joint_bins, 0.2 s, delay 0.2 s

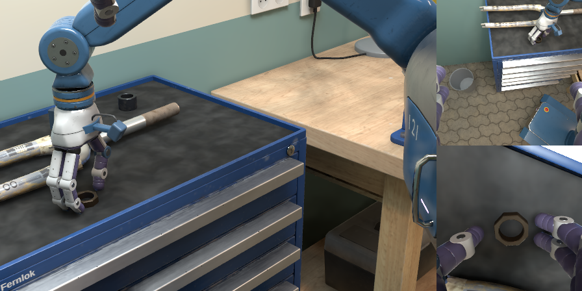R joints 133 -6 76 5 -56 -66, 630 -179 977, 0 0 -100, 38 92 0, 54, tips 0 -36 145, 12 35 147, -12 35 147. L joints 172 15 80 24 -72 26, 571 194 1334, 35 -58 -74, -83 -56 4, 126, tips 0 75 145, 12 -74 147, -12 -74 147. Torso joints 709. Camera 400 716 1474, 2 -91 -42, -100 -2 -2

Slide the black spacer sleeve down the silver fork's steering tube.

128 128 128 128 128 128 87 128 128 128 128 128 128 128 128 128 128 128 128 128 128 128 255 128 128 128 128 128 128 128 128 128 128
